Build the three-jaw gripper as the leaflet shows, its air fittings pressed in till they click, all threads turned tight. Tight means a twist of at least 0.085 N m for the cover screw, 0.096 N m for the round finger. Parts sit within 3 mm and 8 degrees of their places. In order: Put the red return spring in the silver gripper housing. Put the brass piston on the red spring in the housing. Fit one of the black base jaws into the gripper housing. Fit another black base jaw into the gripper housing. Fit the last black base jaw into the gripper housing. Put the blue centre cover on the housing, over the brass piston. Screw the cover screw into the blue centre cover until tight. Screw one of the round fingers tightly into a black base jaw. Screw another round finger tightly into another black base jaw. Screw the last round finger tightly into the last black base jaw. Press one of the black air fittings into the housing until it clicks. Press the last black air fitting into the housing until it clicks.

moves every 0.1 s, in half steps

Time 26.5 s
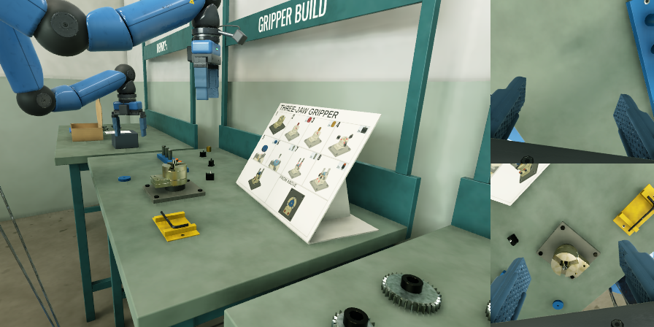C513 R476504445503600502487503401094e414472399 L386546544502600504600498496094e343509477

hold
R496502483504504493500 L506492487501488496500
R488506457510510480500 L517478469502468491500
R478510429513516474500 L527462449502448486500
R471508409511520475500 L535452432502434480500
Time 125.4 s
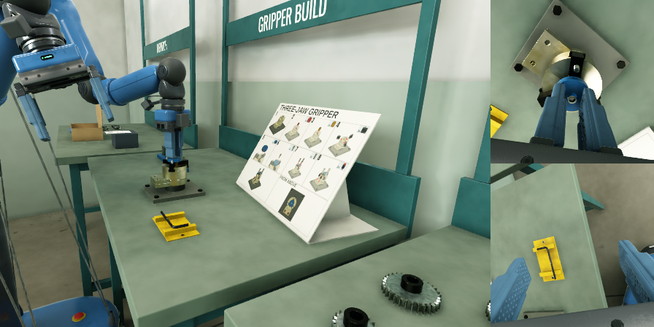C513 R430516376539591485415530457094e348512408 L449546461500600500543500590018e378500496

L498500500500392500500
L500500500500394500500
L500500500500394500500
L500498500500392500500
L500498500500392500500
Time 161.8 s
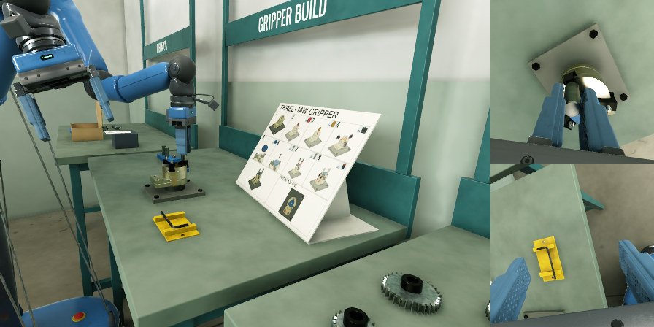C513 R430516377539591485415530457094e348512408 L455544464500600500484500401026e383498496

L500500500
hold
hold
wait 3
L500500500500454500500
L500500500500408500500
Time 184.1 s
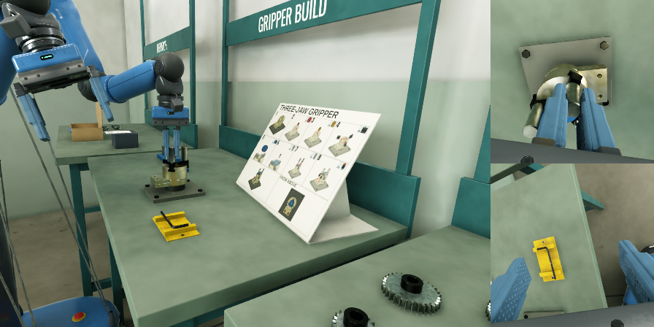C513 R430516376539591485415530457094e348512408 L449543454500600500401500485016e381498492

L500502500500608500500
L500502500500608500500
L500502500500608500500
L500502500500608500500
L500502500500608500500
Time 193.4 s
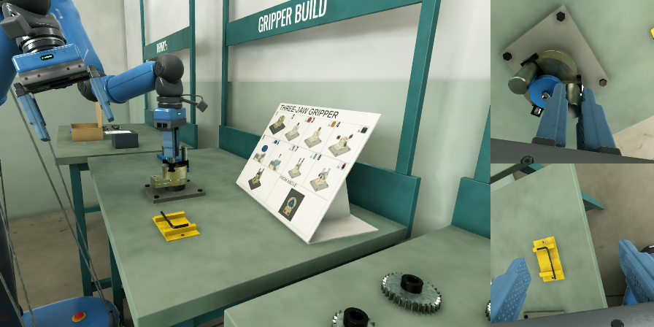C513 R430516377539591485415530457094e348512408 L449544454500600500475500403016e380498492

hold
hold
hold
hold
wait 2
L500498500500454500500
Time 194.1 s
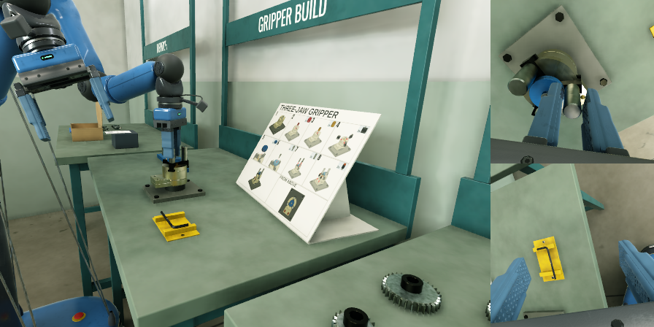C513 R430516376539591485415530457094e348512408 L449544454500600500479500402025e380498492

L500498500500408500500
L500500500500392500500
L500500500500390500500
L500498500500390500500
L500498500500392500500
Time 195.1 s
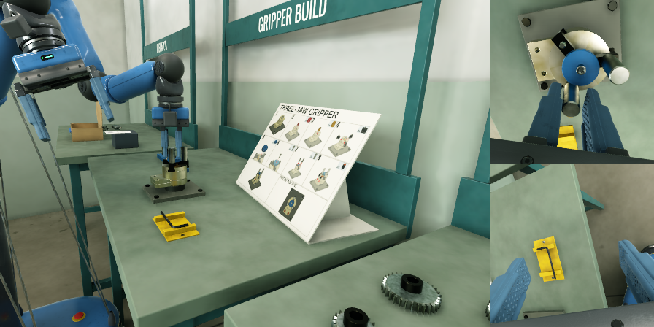C513 R430516377539591485415530457094e348512408 L450544454500600500596500529025e381498492

L498500500500392500500
L500500500500390500500
L500500500500390500500
L500498502500392500500
L500498502500392500500
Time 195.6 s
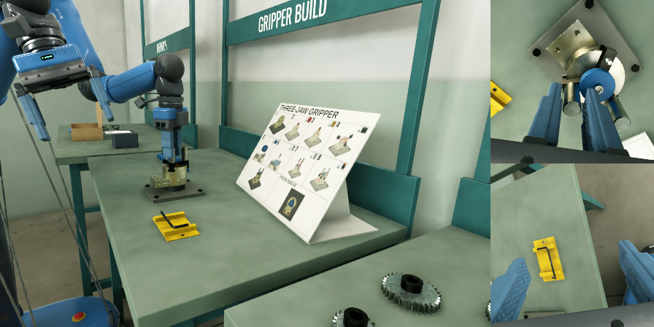C513 R430516376539591485415530457094e348512408 L449544454500600500525500597025e381498492

L500500500500390500500
L500500500500390500500
L500498500500390500500
L500498500500390500500
L500500500500392500500
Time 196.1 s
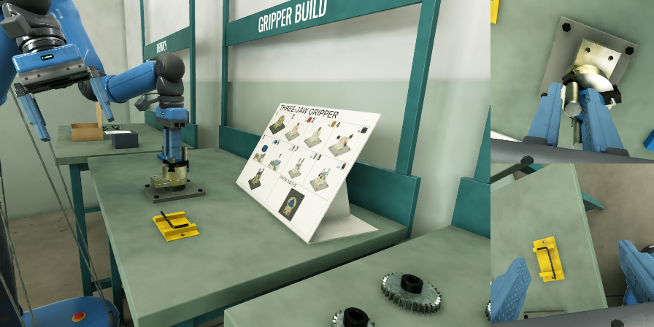C513 R430516376539591485415530457094e348512408 L450544454500600500428500570025e381498492

L498500500500392498500
L498498500500390498500
L500498500500390500500
L500500502500390500500
L500500500500398500475
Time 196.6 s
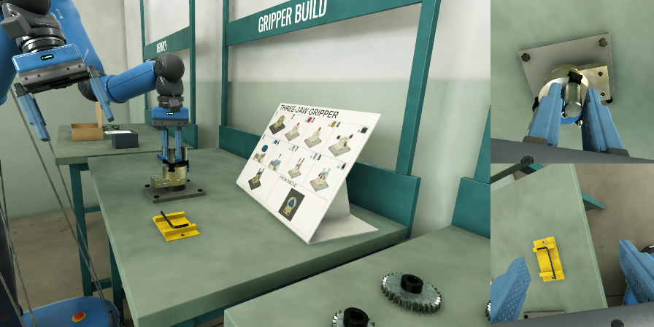C513 R430516376539591485415530457094e348512408 L449544454500600500403500474025e381498492

L500500500500436500500
L500500500500474500500
hold
hold
hold
hold
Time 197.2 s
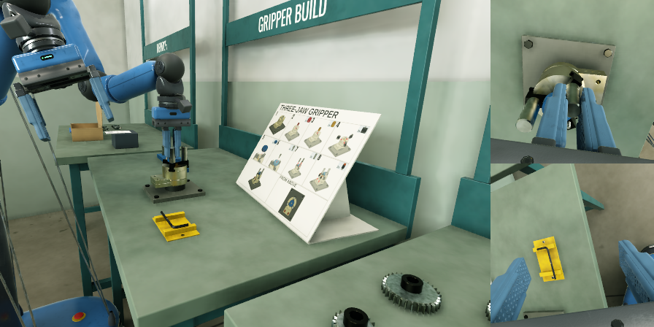C513 R430516376539591485415530457094e348512408 L449544454500600500411500455016e381498492

L500500500500546500500
L500500500500592500500
L500500500500608500500
L500500500500610500500
L500500500500610500500
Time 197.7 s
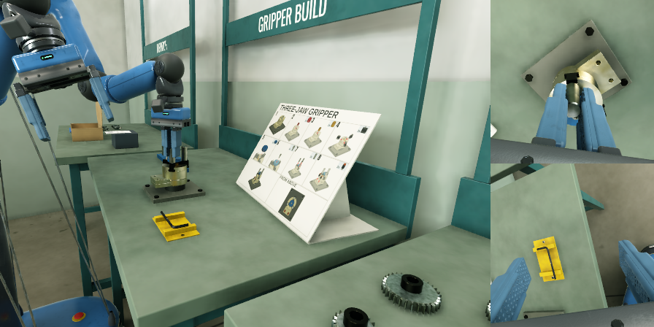C513 R430516376539591485415530457094e348512408 L449544454500600500408500539016e381498492

L500500500500610500500
L500500500500608500500
L500500500500608500500
L500500500500610500500
L500500500500610500500
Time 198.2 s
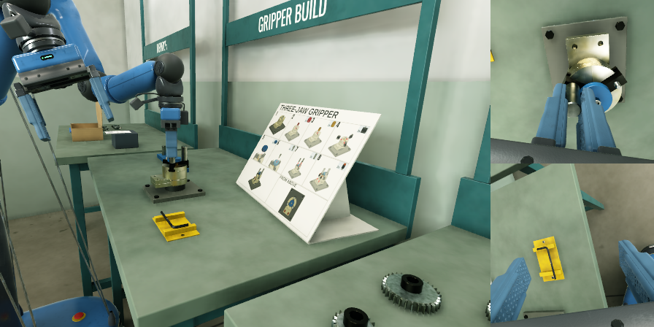C513 R430516377539591485415530457094e348512408 L449544454500600500487500599016e381498492

L500500500500610500500
L500500500500610500500
L502500500500610500500
L500500500500608500500
L500500500500608500500
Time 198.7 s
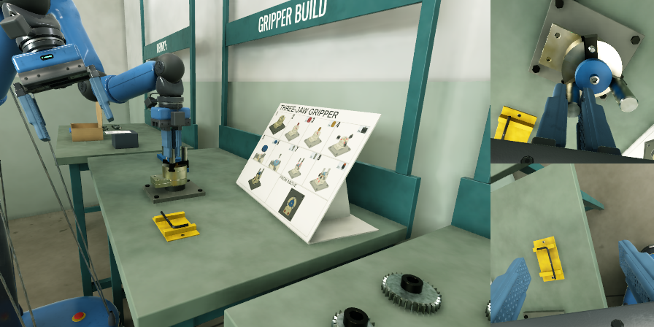C513 R430516376539591485415530457094e348512408 L449544454500600500579500562016e381498492

L500500500500610500500
L500500500500610500500
L500500500500610498500
L500500500500610498500
L500500500500608500500
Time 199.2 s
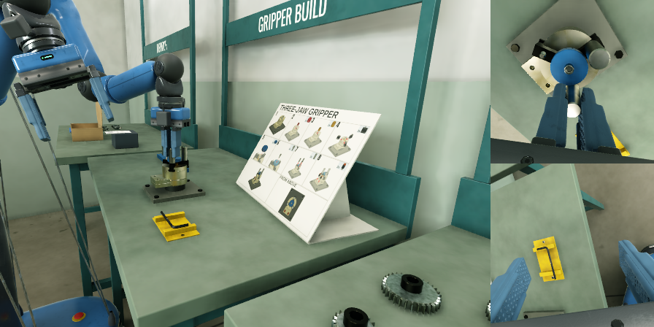C513 R430516377539591485415530457094e348512408 L449544454500600500593500463016e380498492

L500500500500608500500
L500500500500610500500
L500500500500610500500
L500500500500610500500
L500500500500610500500
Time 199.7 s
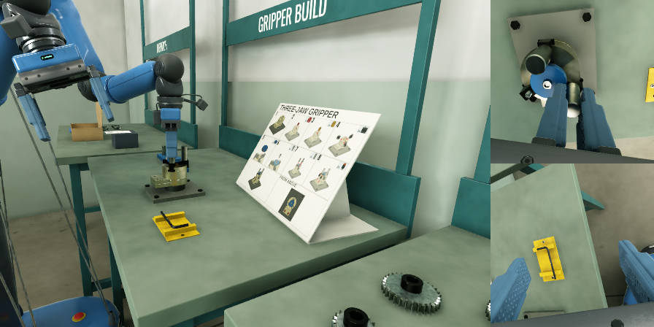C513 R430516376539591485415530457094e348512408 L449544454500600500515500401016e381498492

L500500500500602500510
L500500500500566500509
L500500500500526500500
hold
hold
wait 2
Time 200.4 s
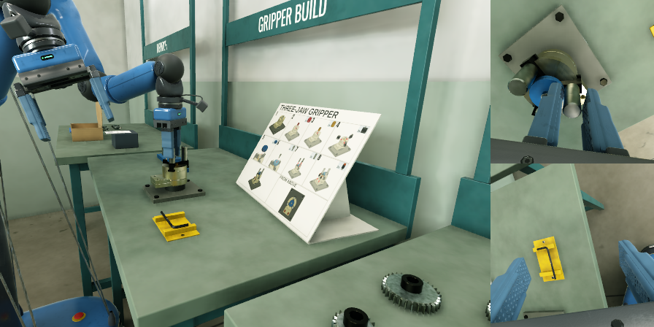C513 R430516376539591485415530457094e348512408 L449544454500600500475500403025e381498492

L500500500500454500500
L500500500500408500500
L500498500500392500500
L500498500500392500500
L500500500500392500500
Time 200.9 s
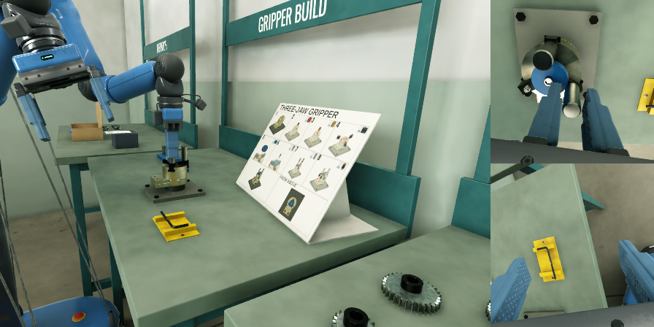C513 R430516376539591485415530457094e348512408 L449544454500600500548500412025e381498492

L500500500500390500500
L500500500500390498500
L500498500500390498500
L498500500500392500500
L500500500500390500500
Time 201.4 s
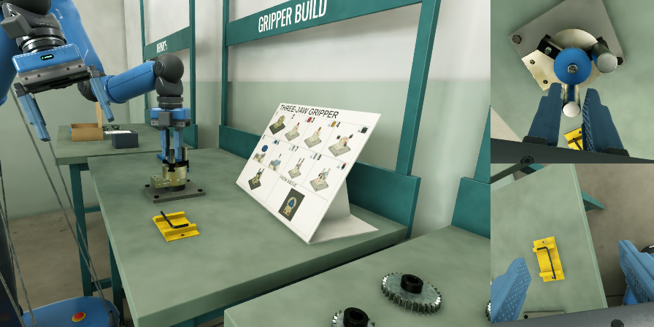C513 R430516376539591485415530457094e348512408 L449544454500600500600500497025e380498492

L500500500500390500500
L500498500500390500500
L500500500500392500500
L500500500500392500500
L500498502498390500500
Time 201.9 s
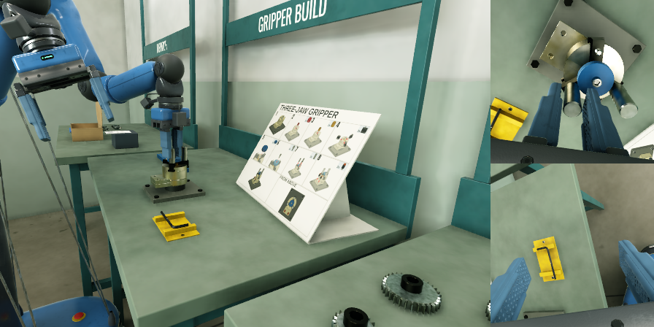C513 R430516376539591485415530457094e348512408 L449544453500600501553500585025e381498492

L500498502498390500500
L500500500500390500500
L500500500500392500500
L500500500500392500500
L500500500500390500500
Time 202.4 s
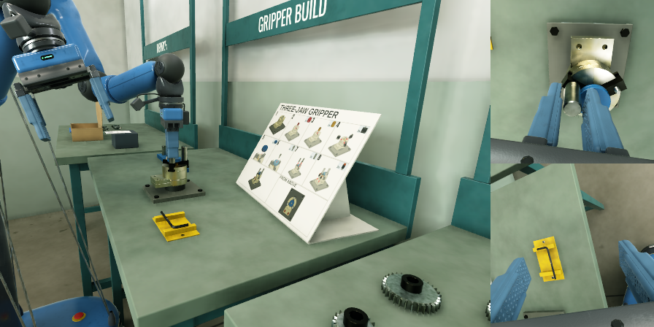C513 R430516377539591485415530457094e348512408 L450544454500600500454500589025e381498492

L498500500500390500500
L498498500500392500500
L500498500500392500500
L500500500500390500500
L500500500500390500500
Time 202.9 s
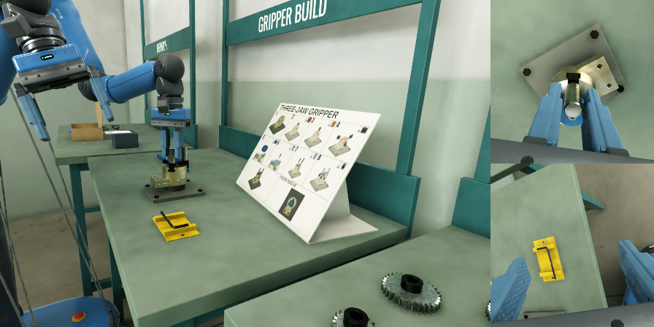C513 R430516377539591485415530457094e348512408 L449544454500600500400500504025e381498492

L500500500500398500475
L500500500500434500500
L500500500500474498500
hold
L498498500500500500500
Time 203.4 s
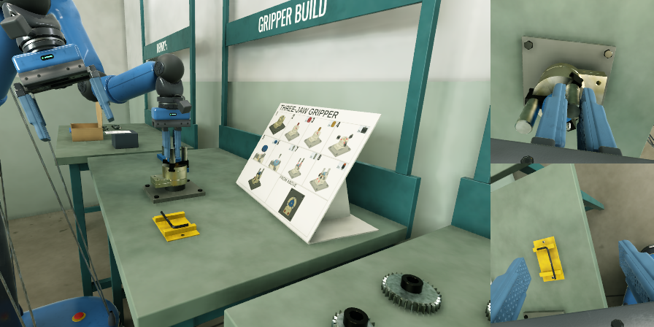C513 R430516376539591485415530457094e348512408 L449544454500600500411500455016e380498492

hold
hold
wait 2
L500498502500546500500
L500500502500592500500
L500500502500608500500
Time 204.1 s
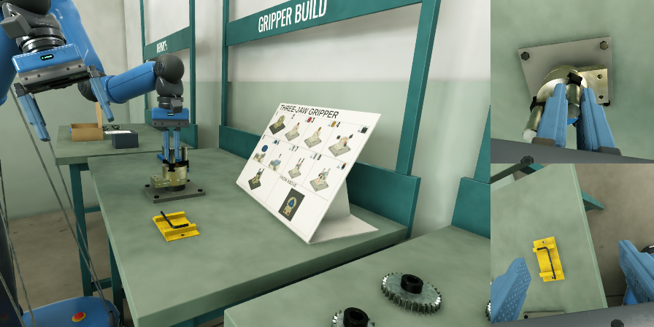C513 R430516376539591485415530457094e348512408 L449544454500600500401500488016e380498492

L500500502500608500500
L502500502500608500500
L502500500502610500500
L502500500502610498500
L502500500500610498500
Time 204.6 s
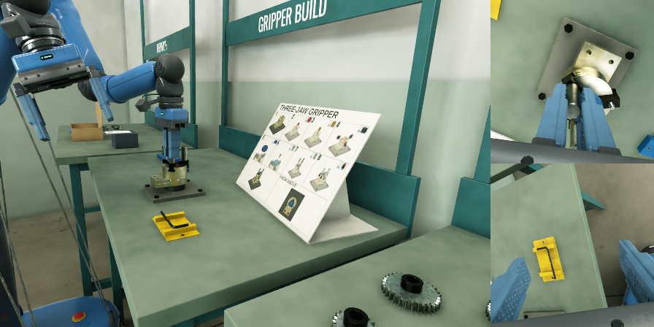C513 R430516376539591485415530457094e348512408 L449544454500600500439500579016e381498492

L502500502500610500500
L502500500500608500500
L502500500500608498500
L502500500500610498500
L502500500500610500500
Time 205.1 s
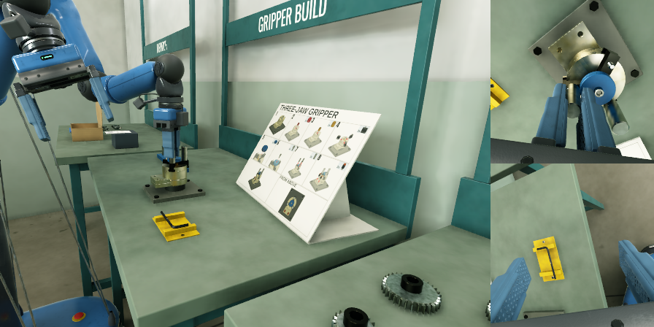C513 R430516377539591485415530456094e348512408 L449544454500600500538500593016e380498492

L502500500500610500500
L502500500500610498500
L502500498500610498500
L500500498500608500500
L500500498500608500500
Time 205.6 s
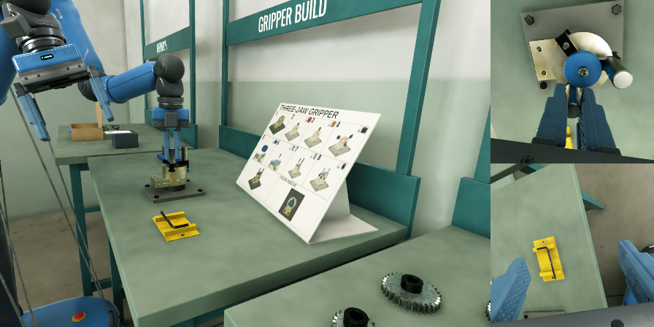C513 R430516377539591485415530456094e348512408 L449544454500600500599500514016e381498492

L500500500500610500500
L500500500498610500500
L500500500498610500500
L500500500500610500500
L500500500500610500500
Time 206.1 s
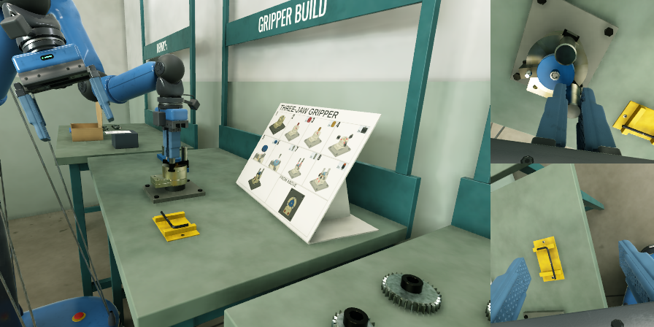C513 R430516377539591485415530457094e348512408 L449544454500600500562500422016e381498492

L500500500500610500500
L500500500500608500500
L500500500500602500510
L500500500500566500509
L500500502500526500500
